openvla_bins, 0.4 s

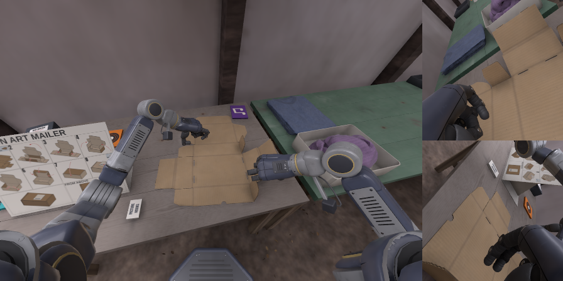R 175 120 528, -3 29 96, -100 5 -4, 30, tips 15 25 124, 24 69 125, 6 69 125, -10 40 66, -22 39 60. L -64 6 658, 10 64 76, -94 32 -14, 29, tips 16 -17 107, 16 -77 107, 6 -43 74, -10 -40 66, -21 -39 60. Base. Head 0 48. Camera 622, 0 -67 -74

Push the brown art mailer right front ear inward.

128 147 141 128 128 128 79 128 128 128 128 128 128 128 128 128 128 128 128 128 128 128 128 128 128 128 128 128 76 128 128 128 128 128 128 128 128 128 128 128 128 128 128 128 128 128 128 128 128
